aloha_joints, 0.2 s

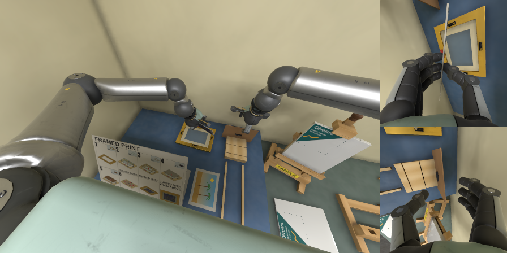R joints 100 33 -103 105 -74 -13 161, 592 -146 208, 34 0 -94, 94 0 34, 62, tips 0 -41 145, 23 39 147, 0 39 147, -23 39 147. L joints 82 38 -91 113 -68 -31 135, 566 90 165, 45 -18 -88, -80 36 -48, 0, tips 0 6 143, 23 -8 143, 0 -9 144, -23 -9 143. Torso joints 848. Base. Head 15 52. Camera 129 19 707, 59 16 -79, 25 -97 0
[1.436, 0.657, -1.590, 1.975, -1.180, -0.533, 2.357, 0.00, 0.000, 0.006, 0.143, 0.023, -0.008, 0.143, 0.000, -0.009, 0.144, -0.023, -0.009, 0.143, 1.741, 0.580, -1.794, 1.829, -1.298, -0.227, 2.808, 0.49, 0.000, -0.041, 0.145, 0.023, 0.039, 0.147, 0.000, 0.039, 0.147, -0.023, 0.039, 0.147, 0.848, 0.000, 0.000, 0.000, 0.257, 0.910]

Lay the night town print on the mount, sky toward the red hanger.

[1.427, 0.643, -1.589, 1.967, -1.194, -0.552, 2.423, 0.00, 0.000, -0.011, 0.134, 0.023, 0.003, 0.138, 0.000, -0.003, 0.141, -0.023, 0.003, 0.138, 1.741, 0.581, -1.794, 1.830, -1.298, -0.227, 2.808, 0.49, 0.000, -0.040, 0.145, 0.023, 0.038, 0.147, 0.000, 0.038, 0.147, -0.023, 0.038, 0.147, 0.848, 0.000, 0.000, 0.000, 0.255, 0.909]
